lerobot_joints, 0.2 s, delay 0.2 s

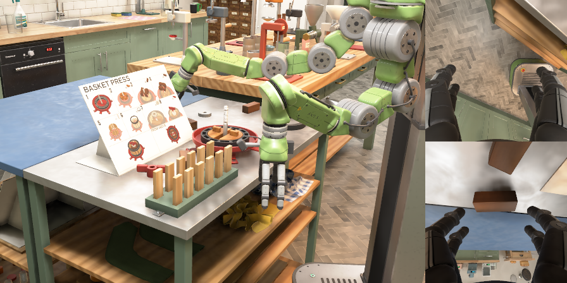R joints 12 37 27 36 153 81 74, 773 -355 78, 50 -16 -85, 31 95 0, 101, tips 19 -58 147, 18 59 147, -18 59 147, -18 -58 147. L joints 36 -20 80 57 110 160 164, 404 428 91, 0 0 -100, 0 -100 0, 126, tips 18 74 147, 18 -74 147, -18 -74 147, -18 74 147. Torso joints 682. Base. Camera 521 1514 630, 3 -93 -36, -100 -4 2
{"right_j1.pos": 11.7, "right_j2.pos": 37.4, "right_j3.pos": 27.0, "right_j4.pos": 36.1, "right_j5.pos": 153.3, "right_j6.pos": 81.3, "right_j7.pos": 73.5, "right_grip.pos": 80, "right_thumb_x.pos": 18.7, "right_thumb_y.pos": -58.4, "right_thumb_z.pos": 146.9, "right_index_x.pos": 18.4, "right_index_y.pos": 59.0, "right_index_z.pos": 146.7, "right_middle_x.pos": -18.4, "right_middle_y.pos": 58.9, "right_middle_z.pos": 146.7, "right_ring_x.pos": -18.4, "right_ring_y.pos": -58.3, "right_ring_z.pos": 146.9, "left_j1.pos": 35.6, "left_j2.pos": -19.9, "left_j3.pos": 80.1, "left_j4.pos": 56.8, "left_j5.pos": 109.8, "left_j6.pos": 159.7, "left_j7.pos": 164.1, "left_grip.pos": 100, "left_thumb_x.pos": 18.4, "left_thumb_y.pos": 74.0, "left_thumb_z.pos": 146.6, "left_index_x.pos": 18.4, "left_index_y.pos": -74.1, "left_index_z.pos": 146.5, "left_middle_x.pos": -18.4, "left_middle_y.pos": -74.1, "left_middle_z.pos": 146.5, "left_ring_x.pos": -18.4, "left_ring_y.pos": 74.1, "left_ring_z.pos": 146.5, "t1.pos": 681.7, "forward.pos": 0.0, "left.pos": 0.0, "turn_left.pos": 0.0}

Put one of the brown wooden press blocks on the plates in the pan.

{"right_j1.pos": 12.0, "right_j2.pos": 39.6, "right_j3.pos": 24.5, "right_j4.pos": 34.8, "right_j5.pos": 154.7, "right_j6.pos": 77.9, "right_j7.pos": 74.6, "right_grip.pos": 80, "right_thumb_x.pos": 18.7, "right_thumb_y.pos": -58.6, "right_thumb_z.pos": 146.8, "right_index_x.pos": 18.4, "right_index_y.pos": 58.5, "right_index_z.pos": 146.3, "right_middle_x.pos": -18.4, "right_middle_y.pos": 59.3, "right_middle_z.pos": 146.7, "right_ring_x.pos": -18.4, "right_ring_y.pos": -58.6, "right_ring_z.pos": 146.8, "left_j1.pos": 35.6, "left_j2.pos": -19.9, "left_j3.pos": 80.1, "left_j4.pos": 56.7, "left_j5.pos": 109.7, "left_j6.pos": 159.7, "left_j7.pos": 164.1, "left_grip.pos": 100, "left_thumb_x.pos": 18.4, "left_thumb_y.pos": 74.0, "left_thumb_z.pos": 146.6, "left_index_x.pos": 18.4, "left_index_y.pos": -74.1, "left_index_z.pos": 146.5, "left_middle_x.pos": -18.4, "left_middle_y.pos": -74.1, "left_middle_z.pos": 146.5, "left_ring_x.pos": -18.4, "left_ring_y.pos": 74.1, "left_ring_z.pos": 146.5, "t1.pos": 681.7, "forward.pos": -0.1, "left.pos": -0.3, "turn_left.pos": 0.0}
